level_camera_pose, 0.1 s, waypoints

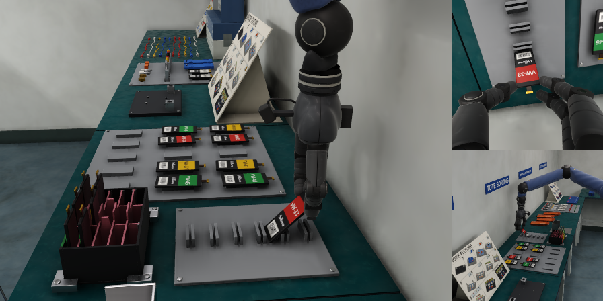R 136 344 626, 1 100 3, 12 -3 99, 39, tips 0 -31 176, 15 31 178, -15 28 177. Camera 416, 0 39 92, 100 0 0
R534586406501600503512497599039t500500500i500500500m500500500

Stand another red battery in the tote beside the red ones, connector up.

R529582406501600502512498599025t500503499i500494499
